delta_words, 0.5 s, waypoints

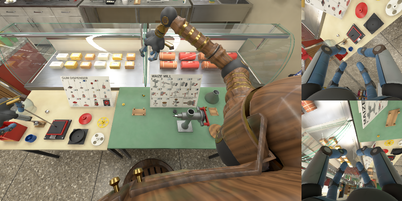R -20 481 724, -38 89 27, -82 -18 -54, 48, tips 0 -34 179, 34 0 179, 0 34 179, -34 0 179. L -665 517 252, -32 91 27, 94 34 -3, 56, tips 0 38 179, 38 0 179, 0 -38 179, -37 0 179. Base. Camera 902, 0 83 57, 100 0 0

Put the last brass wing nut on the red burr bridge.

R left 81 down 90 near 3 tipaway 7 ccw 15 tipright 14 open 1t500500500i500500500m500500500r500500500 L right 0 tipaway 0 open 1t500500500i500500499m500500499r500500499 B499500500
